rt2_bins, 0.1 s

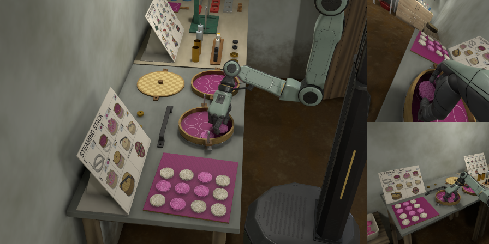R 432 121 30, 0 0 -100, 23 97 0, 32, tips 21 21 132, 22 91 133, 8 54 76, -13 51 67. Base. Camera 175 1644 1214, 22 -77 -60, -96 -27 0

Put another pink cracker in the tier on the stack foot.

0 128 128 126 128 128 128 218 128 128 128 128 129 129 128 128 128 128 128 128 128 128 128
